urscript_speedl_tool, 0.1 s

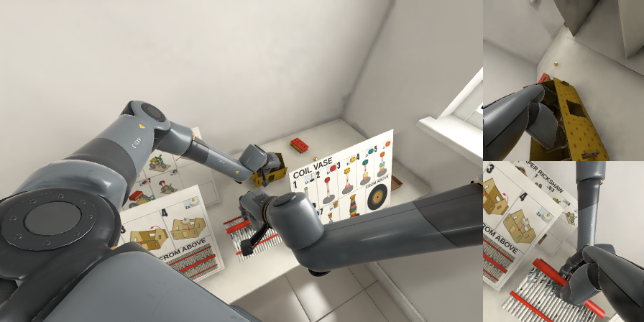R 27 516 241, 0 100 -1, -45 1 89, 10, tips 17 34 123, 25 60 125, 6 61 124, -14 59 121. L 105 685 542, -17 95 25, -85 -1 -52, 18, tips 17 -22 123, 25 -68 125, 6 -45 63, -14 -43 56. Base. Head 29 49. Camera 708, 0 75 66, 100 0 0

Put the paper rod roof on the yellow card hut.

speedl(in_tool([0.000, 0.000, 0.000, 0.00, 0.00, 0.00]), a=5) # right
rq_move(255) # right
set_thumb([0.000, 0.000, 0.000]) # right
set_index([0.000, 0.000, 0.000]) # right
set_middle([0.000, 0.000, 0.000]) # right
set_ring([0.000, 0.000, 0.000]) # right
speedl(in_tool([0.000, 0.000, 0.000, 0.00, 0.00, 0.00]), a=5) # left
rq_move(245) # left
set_thumb([-0.010, 0.050, 0.020]) # left
set_index([0.010, -0.050, 0.020]) # left
set_middle([0.000, 0.000, 0.000]) # left
set_ring([0.000, 0.000, 0.000]) # left
set_base([0.000, 0.000, 0.00])
set_head([0.00, 0.00])
